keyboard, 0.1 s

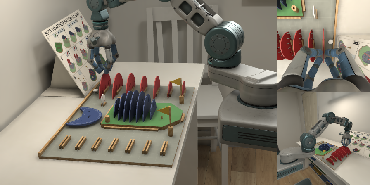R -164 560 1720, 0 100 0, -54 0 84, 20, tips 0 -19 157, 19 0 157, 0 20 157, -20 0 157. Base. Camera 1426, -2 36 93, 100 5 0

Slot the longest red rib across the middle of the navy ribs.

> f4
